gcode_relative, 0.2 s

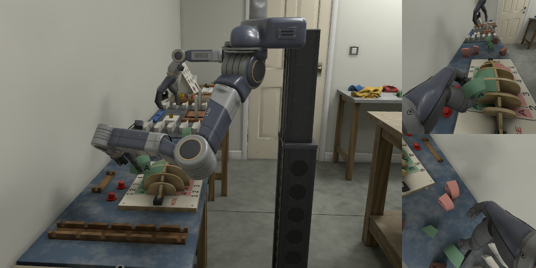R 414 -456 202, -24 -9 -97, 91 33 -26, 61, tips 15 9 125, 23 84 125, 6 85 125, -10 40 66, -21 39 60. L 433 105 99, -41 -32 -85, -44 89 -13, 20, tips 15 -28 124, 24 -63 126, 6 -63 125, -10 -42 56, -22 -42 50. Base. Camera 114 1268 553, 8 -96 -27, -100 -8 -1

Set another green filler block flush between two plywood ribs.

T1 G91 G1 X0.0 Y0.0 Z0.0 A0.0 B0.0 C0.0 S61.0
T2 G91 G1 X0.8 Y7.2 Z-4.8 A0.0 B-0.2 C-1.1 S5.8
